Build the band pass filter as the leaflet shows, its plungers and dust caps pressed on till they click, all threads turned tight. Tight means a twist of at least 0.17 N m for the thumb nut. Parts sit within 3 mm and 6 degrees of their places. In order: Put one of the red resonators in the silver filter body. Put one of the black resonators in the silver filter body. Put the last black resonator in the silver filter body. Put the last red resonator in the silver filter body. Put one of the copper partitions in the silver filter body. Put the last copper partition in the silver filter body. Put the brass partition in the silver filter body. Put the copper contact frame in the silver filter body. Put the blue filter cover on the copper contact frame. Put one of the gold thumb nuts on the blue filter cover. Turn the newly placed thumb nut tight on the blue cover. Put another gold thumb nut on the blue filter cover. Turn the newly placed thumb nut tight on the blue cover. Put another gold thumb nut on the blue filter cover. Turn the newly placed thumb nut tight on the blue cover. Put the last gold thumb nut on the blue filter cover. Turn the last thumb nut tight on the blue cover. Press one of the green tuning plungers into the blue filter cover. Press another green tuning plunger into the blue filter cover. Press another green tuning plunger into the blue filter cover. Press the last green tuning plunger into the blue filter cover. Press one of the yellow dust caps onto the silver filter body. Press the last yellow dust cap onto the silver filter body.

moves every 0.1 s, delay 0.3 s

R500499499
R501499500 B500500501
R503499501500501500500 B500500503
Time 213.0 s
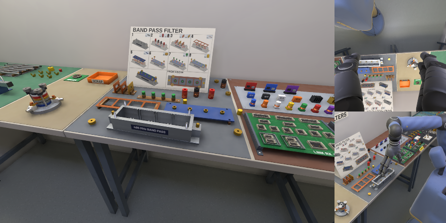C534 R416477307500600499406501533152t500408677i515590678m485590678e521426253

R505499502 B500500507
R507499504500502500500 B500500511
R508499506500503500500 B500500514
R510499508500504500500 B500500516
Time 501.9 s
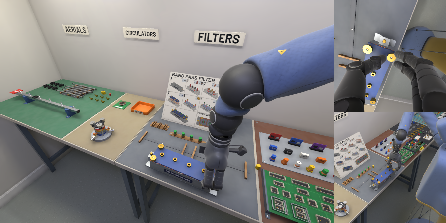C535 R535621324500600500511500401020t500478677i515520678m485521678e628480305

R498499499500452500500
R498499498500452499500e499498500
R498499498500452500500
R498499498500452500500e500498498
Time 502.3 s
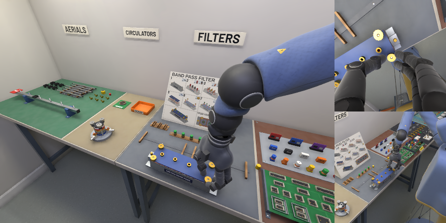C535 R535621324500600500567500426020t500478677i515520678m485521678e626479305

R499499498500452500500
R499499498501452500500e500498498
R499499498501452500500
R499499499500452500500e501499499
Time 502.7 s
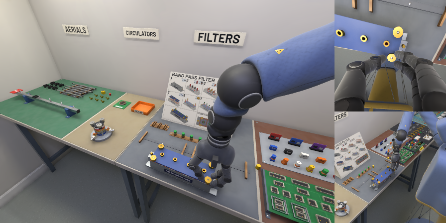C535 R534621323500600499599500489020t500478677i515520678m485521678e625477304

R499500499500452499500
R500501499500452499500
R500503498500452500500e502503500
R500504499500454500500t500503500i500498500m500498500
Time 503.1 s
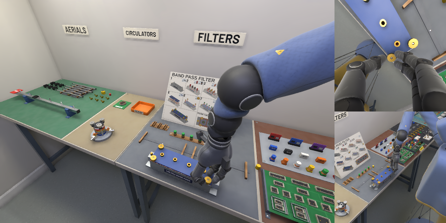C535 R535621323500600500577500564020t500478677i515520678m485521678e624476304

R499503499500468500500t500505500i500495500m500495500
Rt500505500
R499499499500498500500t500501500i500495500m500495500
Rt500503498i500498499m500498499
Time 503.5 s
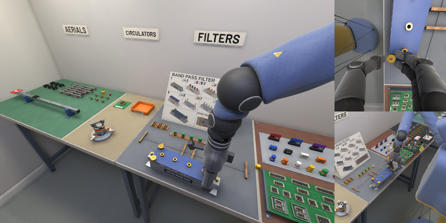C535 R535623322500600500528500596018t500479677i515520678m485520678e624477305

Rt500509496i500494497m500494497
Rt500515494i500490496m500490496
Rt500516494i500489496m500489496
Rt500512496i500492497m500492497
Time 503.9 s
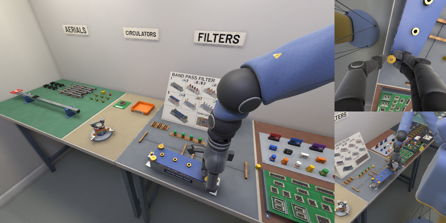C535 R535623322500600500523500597012t500482676i515517678m485517678e625477305

Rt500510496
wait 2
R498498500500520500500e501499498
R498498500500540500500
R497498500500548500500t500511496e502502500
